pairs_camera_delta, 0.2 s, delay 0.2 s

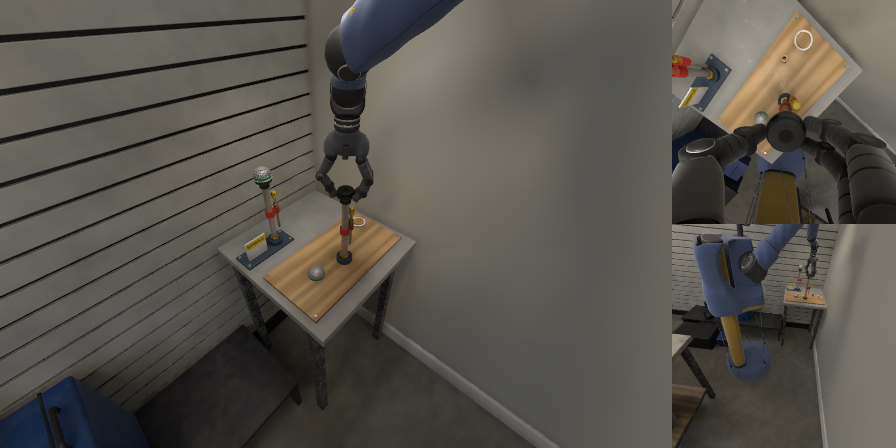R 25 -89 744, 0 76 65, 100 5 -6, 42, tips 0 -32 175, 15 34 178, -15 31 177. Base. Head 11 40. Camera 1463, 0 -76 -65

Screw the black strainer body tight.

position x=+1 y=-1 z=+2 rotation rx=+0.1 ry=+29.5 rz=+25.2 grip=-15 thumb thumb_x=+0 thumb_y=+18 thumb_z=-5 index index_x=+0 index_y=-17 index_z=-4 middle middle_x=+0 middle_y=-12 middle_z=-3 | base forward=+0 left=+0 turn_left=+0.0
